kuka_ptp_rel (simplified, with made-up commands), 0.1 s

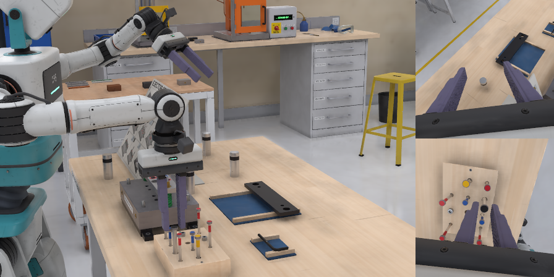R joints 99 67 -97 84 -87 91 -90, 484 -448 111, 1 0 -100, -95 -30 -1, 24. L joints 93 61 -65 114 81 -69 -153, 555 192 322, 67 -37 -64, -48 -88 0, 72. Torso joints 376. Base. Camera 557 -1681 636, 0 96 -27, 100 -1 -3

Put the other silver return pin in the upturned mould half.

R: GRIP(1.8)
